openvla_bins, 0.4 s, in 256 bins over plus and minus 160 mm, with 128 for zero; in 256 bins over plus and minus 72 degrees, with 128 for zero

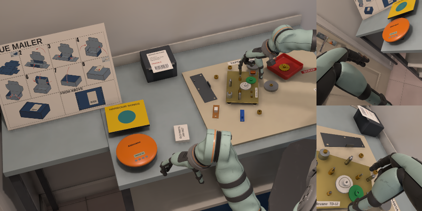R 331 -122 1680, 1 74 68, -77 -43 47, 50, tips 13 -3 105, 13 83 105, 5 36 62. L 67 187 1251, 8 70 71, 91 23 -33, 81, tips 13 10 103, 18 -89 104, 3 -89 105. Base. Camera 1222, -8 -70 -71

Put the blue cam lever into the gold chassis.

112 168 91 129 115 111 77 128 139 128 128 116 128 128 128 128 128 128 128 128 128 128 255 128 128 128 128 128 128 128 128 128 128 128 128
